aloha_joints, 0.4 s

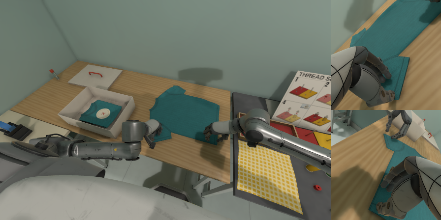R joints 41 57 -64 124 74 -51 -23, 472 -131 40, 0 -2 -100, 0 100 -2, 33, tips 15 26 134, 24 75 135, 7 75 135, -11 75 132. L joints 10 49 -60 140 0 -81 61, 399 169 33, -2 0 -100, -97 24 2, 26, tips 15 -30 134, 25 -72 135, 6 -72 135, -11 -73 131. Torso joints 744. Base. Head 18 52. Camera 126 23 655, 58 19 -79, 31 -95 0
[0.167, 0.847, -1.039, 2.452, 0.001, -1.410, 1.073, 0.25, 0.015, -0.030, 0.134, 0.025, -0.072, 0.135, 0.006, -0.072, 0.135, -0.011, -0.073, 0.131, 0.720, 0.996, -1.125, 2.161, 1.285, -0.894, -0.403, 0.31, 0.015, 0.026, 0.134, 0.024, 0.075, 0.135, 0.007, 0.075, 0.135, -0.011, 0.075, 0.132, 0.744, 0.000, 0.000, 0.000, 0.313, 0.906]

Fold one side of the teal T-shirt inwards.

[0.170, 0.854, -1.055, 2.439, -0.009, -1.392, 1.087, 0.26, 0.015, -0.029, 0.135, 0.025, -0.072, 0.135, 0.006, -0.072, 0.135, -0.011, -0.073, 0.131, 0.707, 0.986, -1.134, 2.145, 1.271, -0.884, -0.413, 0.31, 0.014, 0.026, 0.134, 0.024, 0.075, 0.135, 0.007, 0.075, 0.136, -0.011, 0.075, 0.132, 0.743, 0.000, 0.000, 0.000, 0.313, 0.906]
